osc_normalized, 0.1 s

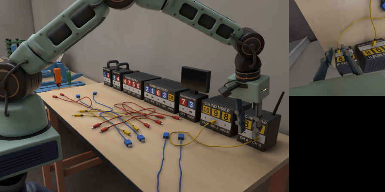R 597 -371 99, 28 0 -96, 1 100 1, 34. Base. Camera -68 -695 415, 58 75 -30, 79 -61 0

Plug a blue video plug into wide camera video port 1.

[0.000, 0.000, 0.000, 0.000, 0.000, 0.000, 0.51, 0.000, 0.021, 0.000]
